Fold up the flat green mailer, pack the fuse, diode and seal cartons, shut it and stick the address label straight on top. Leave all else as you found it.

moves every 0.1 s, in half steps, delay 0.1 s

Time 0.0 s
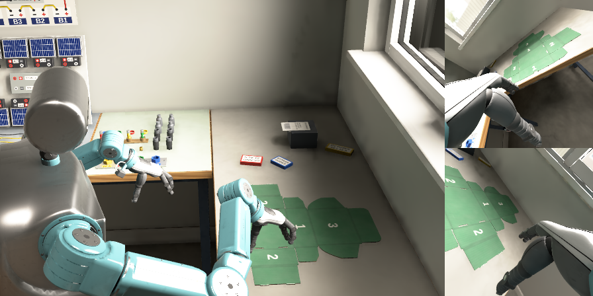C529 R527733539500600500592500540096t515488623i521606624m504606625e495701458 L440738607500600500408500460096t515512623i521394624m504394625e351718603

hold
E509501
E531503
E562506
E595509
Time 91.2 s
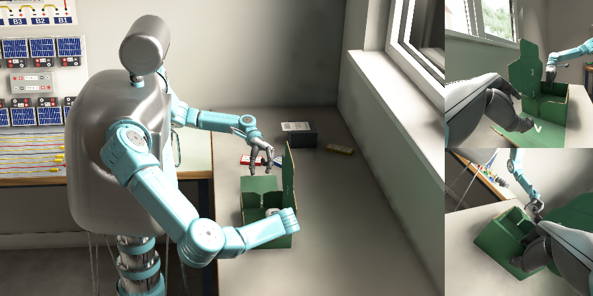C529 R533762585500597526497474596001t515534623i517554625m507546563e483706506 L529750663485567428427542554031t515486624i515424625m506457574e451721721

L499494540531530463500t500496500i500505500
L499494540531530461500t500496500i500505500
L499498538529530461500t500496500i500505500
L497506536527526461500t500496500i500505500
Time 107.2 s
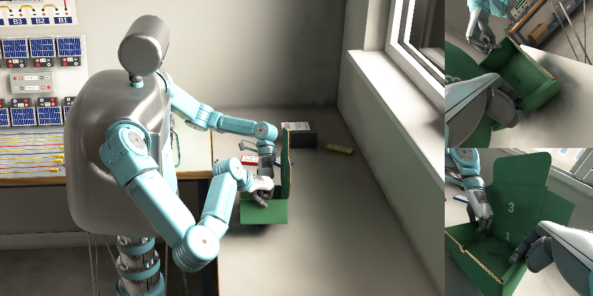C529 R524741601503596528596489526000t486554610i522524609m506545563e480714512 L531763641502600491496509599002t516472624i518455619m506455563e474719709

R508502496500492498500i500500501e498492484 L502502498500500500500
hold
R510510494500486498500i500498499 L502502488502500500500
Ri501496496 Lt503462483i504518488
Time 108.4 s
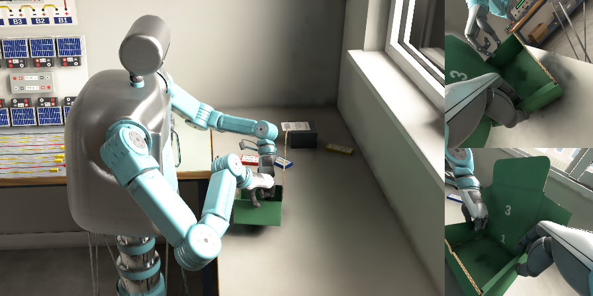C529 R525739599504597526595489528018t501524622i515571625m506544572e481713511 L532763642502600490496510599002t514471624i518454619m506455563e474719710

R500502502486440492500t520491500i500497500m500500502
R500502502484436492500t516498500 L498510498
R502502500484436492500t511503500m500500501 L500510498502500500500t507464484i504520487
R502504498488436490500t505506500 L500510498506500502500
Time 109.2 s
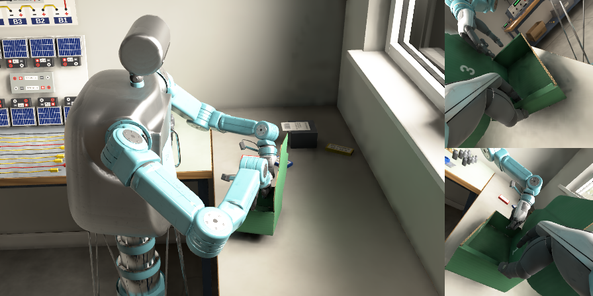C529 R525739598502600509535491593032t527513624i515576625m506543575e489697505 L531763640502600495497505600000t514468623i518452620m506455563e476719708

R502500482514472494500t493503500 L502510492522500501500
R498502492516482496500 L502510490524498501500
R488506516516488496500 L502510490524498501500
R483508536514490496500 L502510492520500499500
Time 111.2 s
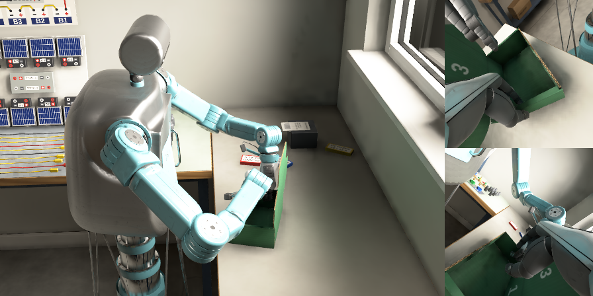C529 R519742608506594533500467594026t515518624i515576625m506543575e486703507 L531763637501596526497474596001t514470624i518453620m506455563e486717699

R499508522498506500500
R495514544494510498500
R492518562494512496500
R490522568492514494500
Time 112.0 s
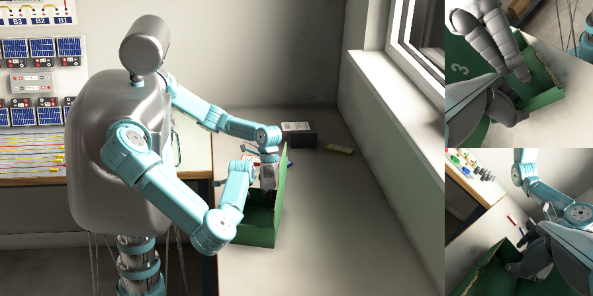C529 R516749630515596523514474596026t515518624i515576625m506543575e490712524 L531763637501596526497474596001t514470624i518453620m506455563e486717699

R501530548
R505534534
R504536518
R504536506 Lt509464483
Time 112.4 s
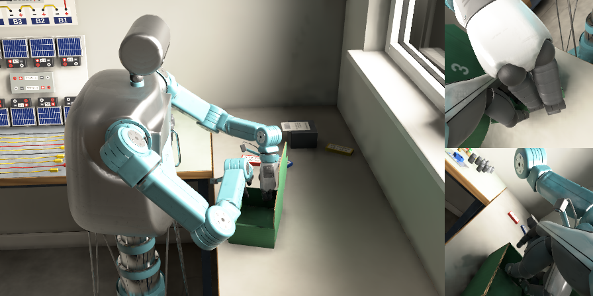C529 R516755639518596520518476596026t515518624i515576625m506543575e489717535 L531763637501596526497474596001t514470624i518453620m506455563e486717699

R502530498500502500500
R500524496
R498518496
R498516496
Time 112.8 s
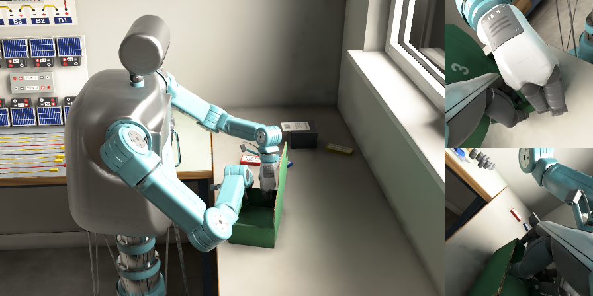C529 R516761639518596520518476595026t515518624i515576625m506543574e487719536 L531763637501596526497474596001t514470624i518453620m506455563e486717699

R498518494
R496520494
R496522494
hold
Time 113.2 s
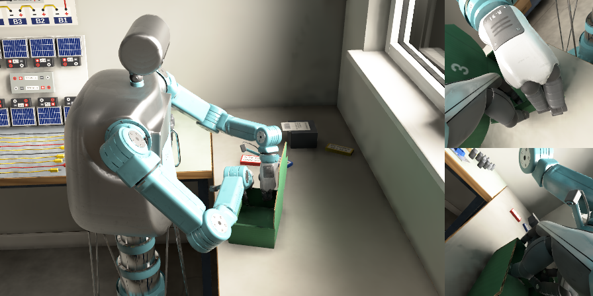C529 R516761639519596522518475595027t515518624i515576625m506544573e487720536 L531763637501596526497474596001t514470624i518452620m506455563e486717699

hold
hold
R496524492
R494526492m500498502
R494528492
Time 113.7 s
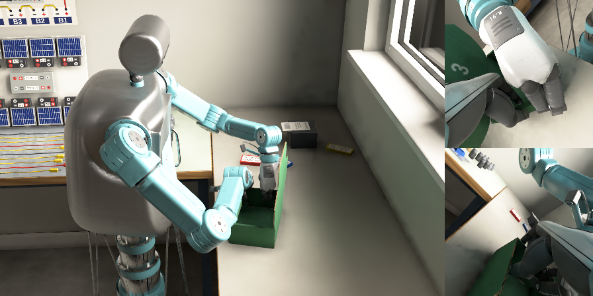C529 R516761639519596522518475595027t515518624i515576625m506544573e486720536 L531763637501596527497474596001t514470624i518452620m506455563e486717699

R494530492
Rm500498502 Lt510464484i505522485
R494528492
hold
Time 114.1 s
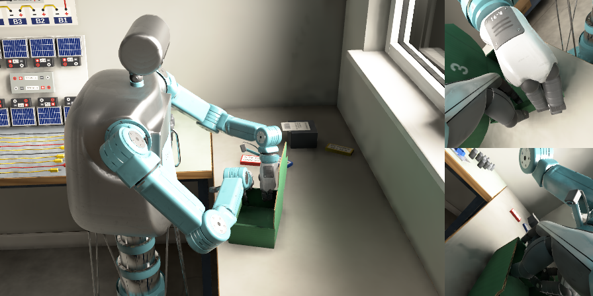C529 R516761639520596522518474595027t515518624i515576625m506544574e486720536 L531763637501596527497473596001t514469623i518451620m506455563e486717699

hold
Rm500498502
Lt510466485i505521486
Lt509473490i503516491m500500499
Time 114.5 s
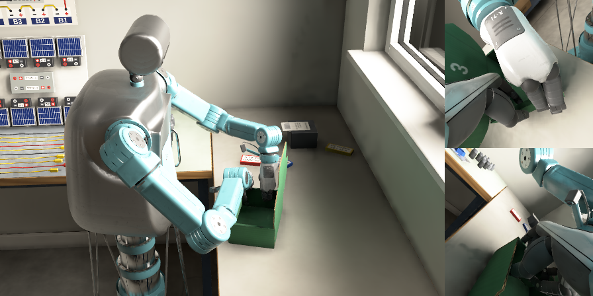C529 R516761639520596522518474595027t515518624i515576625m507544574e486720536 L531763637501596527497473596001t514469623i518451620m506455563e486717699

Rm499498502 Lt509480494i502510495
Lt509486497i501505498
Rm499498501 Lt506489498i499501499
Lt504492498i498499500
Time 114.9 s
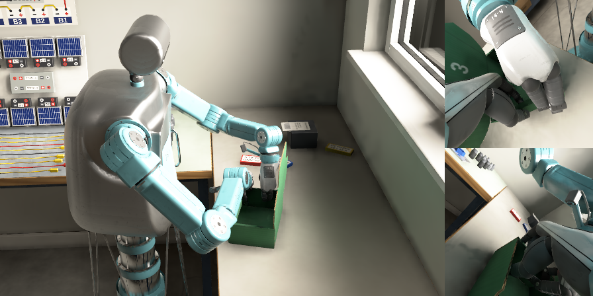C529 R516761639520596522518474595026t515518624i515576625m506543574e486720536 L532763637501596527497473596002t516470624i520451621m506455562e486717699

Rm500498501 L498508498502500500500t504493498i499497501
L498508498t503494499i499496502
Lt503495499i499498501
Lt502496499i499498501
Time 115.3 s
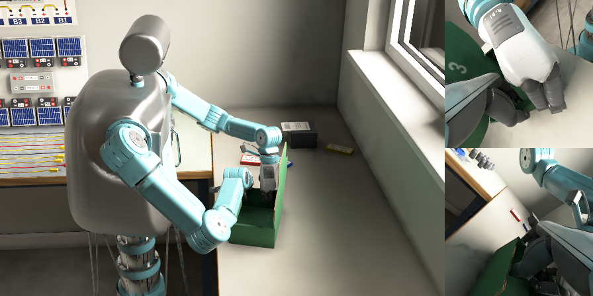C529 R516761639519596522518474595026t515518624i515576625m506543574e486720536 L532764637502596528496472596004t516470624i517448622m506455562e486717699

Lt500493498i499496501
Lm500500501
R494528492 Lt500495499i499495501m500500502
Lt500499500i499493502m500501503
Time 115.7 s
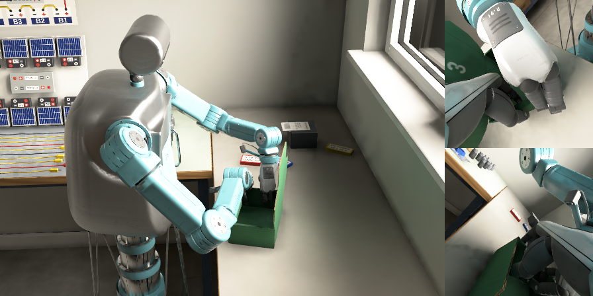C529 R516761639519596522518474595026t515518624i515576625m506543574e486720536 L531764637502596529496471596005t515470624i516444623m506455562e486717699

R494530492 Lt500503500i499491502m500502509
R494530492 Lt500503501i499492502m500502510
R494530492 Lt501503501
hold
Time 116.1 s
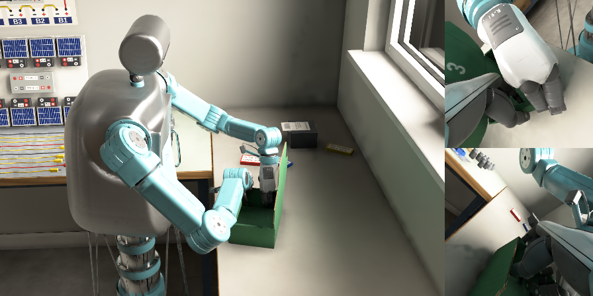C529 R516762639520595522518474595026t515518624i515576625m506543574e486720535 L531764637501596528497472596012t514473624i515434625m506457572e486717699

hold
R496520496 L502498504t500502500i500497500
R498512500 L502494508t500505500i500493500
R502502504m500499501 L504492510i500494500
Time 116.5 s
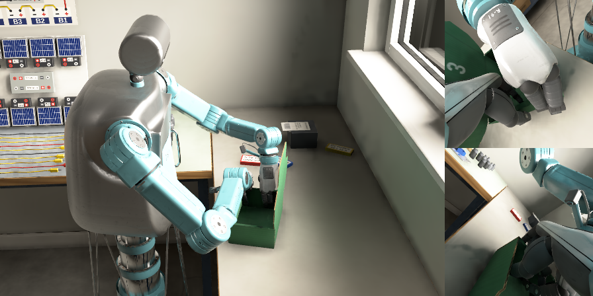C529 R516762639519596522518475595026t515518624i515576625m506543574e486720536 L531764637501596528497472596015t515475625i515432626m506457574e486717699

R504492506 L502492508
R504486504 L502490504
R502484502m500501500 L500490500
hold
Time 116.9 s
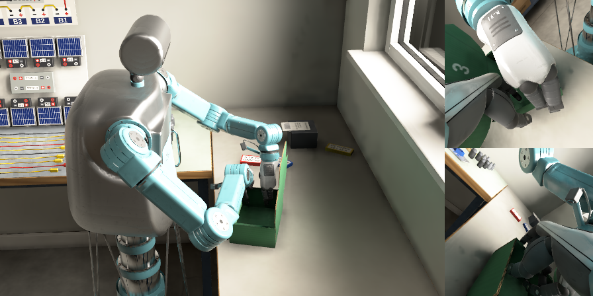C529 R517760640518596520518476595026t515518624i515576625m506542575e487719537 L532762638501596528496472596022t515479625i515427626m506457574e486716700

hold
Rm500501499
hold
R500496500 L500496500
R498474502 L498476502
R498448500t500497500i500503500 L498450502
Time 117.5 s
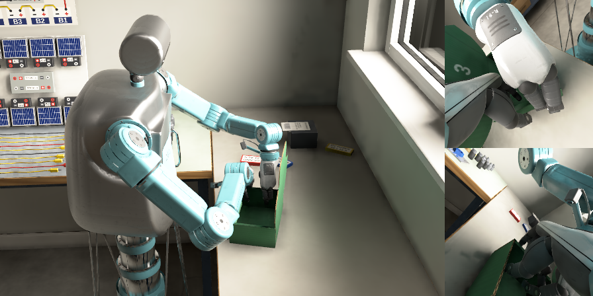C529 R517759640518596520518476595026t515518624i515576625m506543574e488719537 L532761638501596528497472596022t515479625i515427626m506457574e486716700

R496430490500502500500t500496500i500504500 L498428506500498500500t500507500i500494500
R493428472498504502500i500503500 L498420518500492500500t500512500i500488500
R488452434498508504500 L497440554498474498500t500514500i500487500
R485482398496510506500e482484408 L498466592496456494500
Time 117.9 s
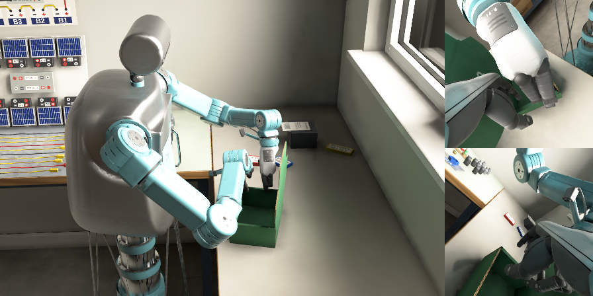C529 R516747638518596520519477595030t515516624i515578625m506543574e491715535 L531749639501596528495472596027t515482625i515424626m506457574e489711703

R485496380494512508500e469480395 L497484614494444492500t500505499
R487498378494514508500e459474395 L499488618494438492500
R491500378494516508500 L503492620494434492500
R495500378494516510500 L507496618494432490500
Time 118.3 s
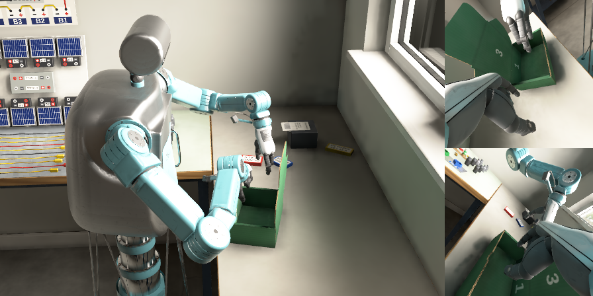C529 R513742613515598515530481594032t515515624i515579625m506543574e485711514 L531742662496597523457477587044t515493624i515413626m506457574e475707721

R503500378492516510500 L509498612494430490500
R509500378492518510500 L511500606494428490500
R511500380492518510500 L515502602494428490500
R513500380492518512500 L515502598494428490500
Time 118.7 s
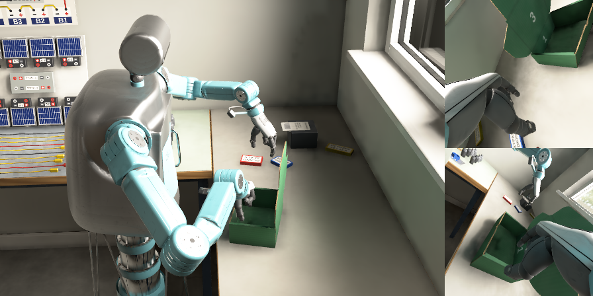C529 R513742590511599510540487591032t515515624i515579625m506543574e472701493 L532741684493598516421484560044t515494624i515413626m506457574e458699734

R515500382492518512500 L515502598492428490500
R517500386492518510500 L515502596494426488500e464486513
R513500406492516508500 L515502596494428490500e472496507
R510500430494512506500 L512502590494432490500e482506500
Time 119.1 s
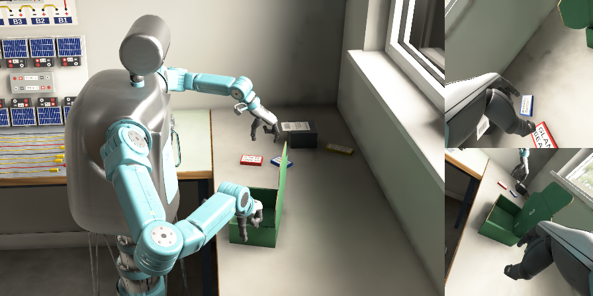C529 R516742561503600503555496584032t515515624i515579625m506543574e460688481 L536741707495600506400495504044t515494624i515413626m506457574e449693739

R505500462 L510502576496442492500
R502500488 L507504554496458494500
L505502528498478498500
L500502510500492500500
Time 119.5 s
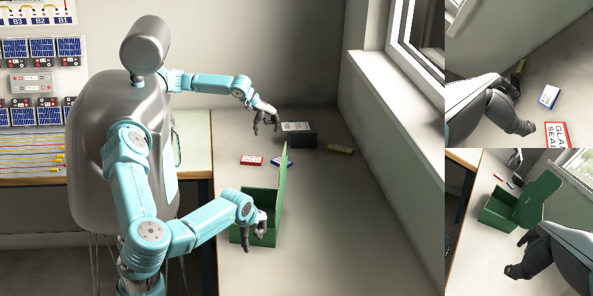C529 R517742551500600501559499581032t515515624i515579625m506543574e456684478 L538742723500600500407500463044t515494624i515413626m506457574e446695739

hold
hold
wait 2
Li500499500m500500501
Lt500504501i501494500m499499512
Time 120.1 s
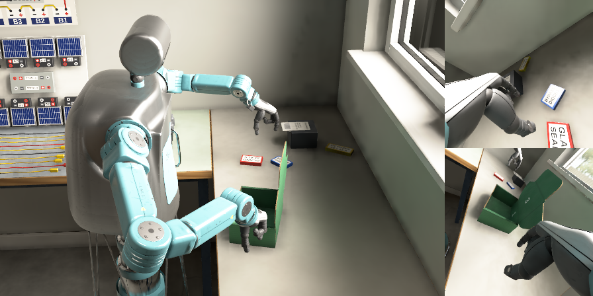C529 R517742552500600500559500581032t515515624i515579625m506543574e456684479 L538742724500600500409500459044t515494624i515413626m506457574e446695739

Lt500511501i503487500m498485535
Lt500516499i505484499m498463547
Lt500514498i505489499m499442538
Li503494498m500456518
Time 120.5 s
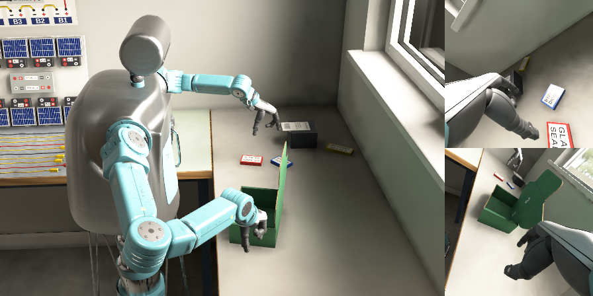C529 R517742552500600500559500581032t515515624i515579625m506543574e456684479 L538742724500600500409500459074t515506624i519398625m504436616e446695739

Lm500473502
Lm500487500
Lm500492500
hold
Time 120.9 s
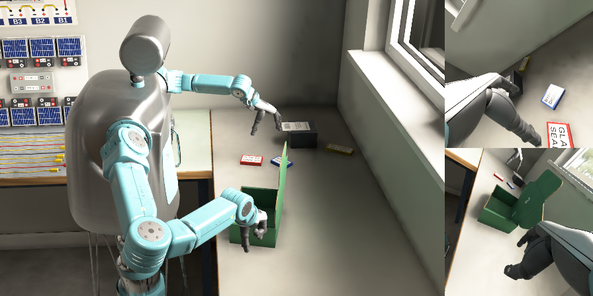C529 R517742552500600500559500581032t515515624i515579625m506543574e456684479 L538742724500600500409500459096t515512623i521398625m504396625e446695739

Rt500499500i500502500m500500501
Rt500493501i501508502m500501512
Rt500484501i503517501m498514535
Rt500478499i505519500m498537547
Rt500480497i505518497m498558538
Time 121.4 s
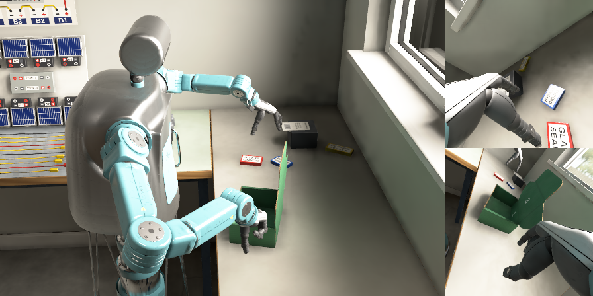C529 R517742552500600500559500581043t515508625i516588627m506544588e456684479 L538742724500600500409500459096t515512623i521398626m504394625e446695739

Rm500544518
Rt500494499m500527503
Rm500513500
Rt500499500m500509500
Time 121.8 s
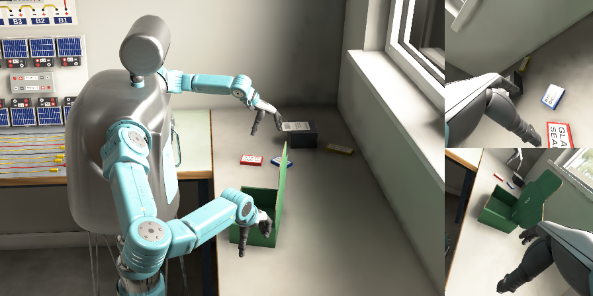C529 R517742552500600500559500581096t515489623i520604624m504596626e456684479 L538742724500600500409500459096t515512623i521398626m504394625e446695739

Rm500505500
hold
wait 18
B500501498
B500505489
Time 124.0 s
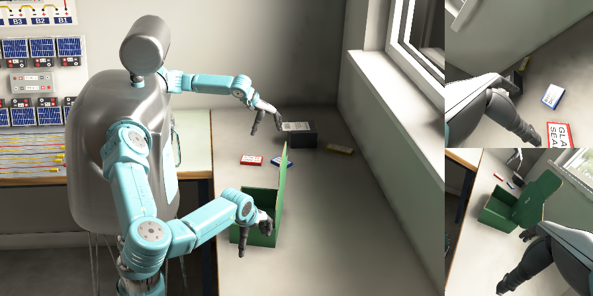C529 R517742552500600500559500581096t515488623i521605624m504606626e456684479 L538742724500600500409500459096t515512623i521398626m504394625e446695739

B500510476
B500516462
B500522450
B500526440
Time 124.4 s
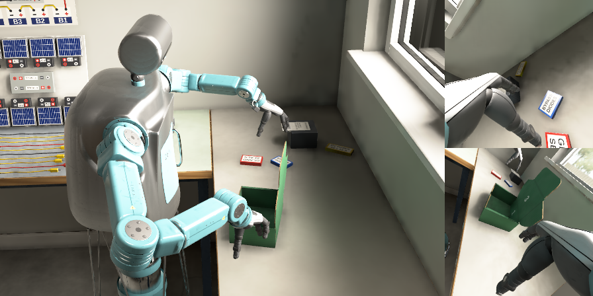C529 R513742549500600500565500576096t515488623i521605624m504606626e447684481 L546742720500600500406500466096t515512623i521398626m504394625e455695741

B501528434
B501530430
B501530429
B501529431
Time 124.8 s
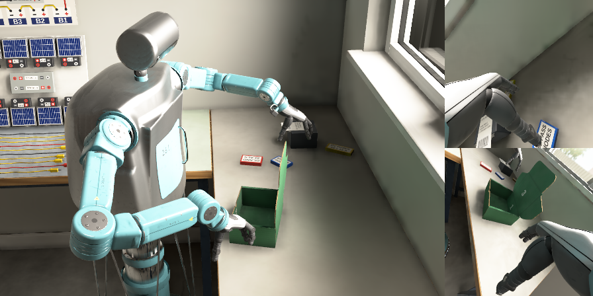C529 R502742545500600500577500564096t515488623i521605624m504606626e421684491 L564742708500600500402499483096t515512623i521398626m504394625e482695744

B501527437
B500524445
B500519455
B500514467
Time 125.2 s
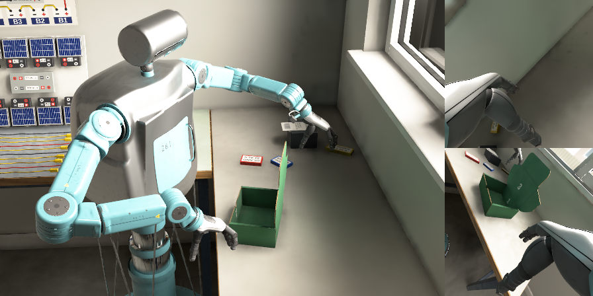C529 R487742543500600500589500545096t515488623i521605624m504606626e399684506 L584742687499600500400499505096t515512623i521398626m504394625e509695742

B500508480
hold
hold
B500500500
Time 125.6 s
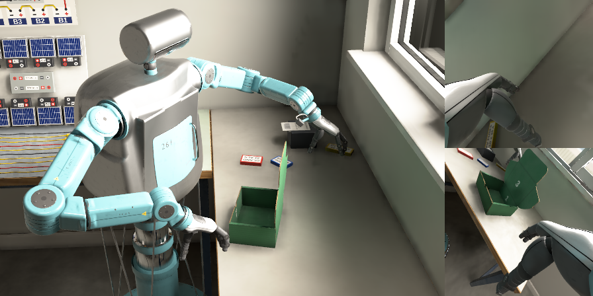C529 R482742543500600500592500539096t515488623i521605624m504606626e392684512 L589742680499600500401499512096t515512623i521398626m504394625e518695739

hold
hold
hold
hold
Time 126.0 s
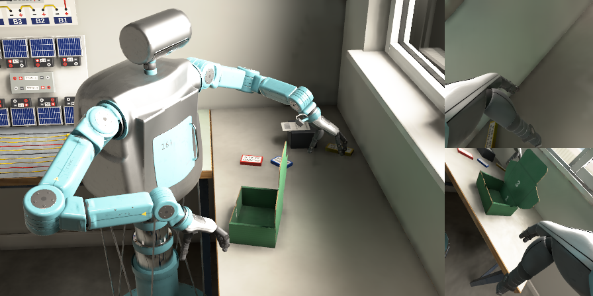C529 R482742543500600500592500539096t515488623i521605624m504606626e392684512 L589742680500600500401500512096t515512623i521398626m504394625e518695739

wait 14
L511506524500486500500t500494502i501499500m500502500
L522514550500470500500t500488502i501505500m500507500
L532524577500456500500t500485501i500509500m500512500
L542528595500446500500i500510500m500512500
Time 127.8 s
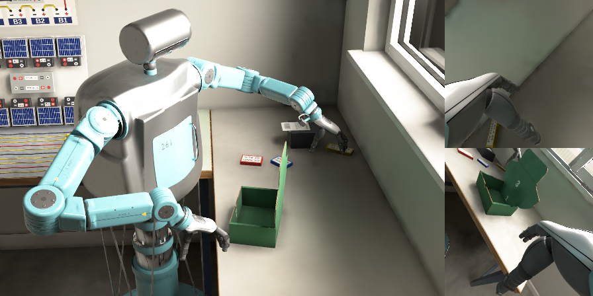C529 R482742543500600500592500539096t515488623i521605624m504606626e392684512 L592743685499600500400499502094t515507624i521399626m504396625e517696740

L546530606502438499500t500492499i500509499m500512500
L547530607502436499500t500497500i500502500m500502500
L547530607502438499500t501481499i500513499m500508499
L547530607502438499500t500498500i500501500m500501500
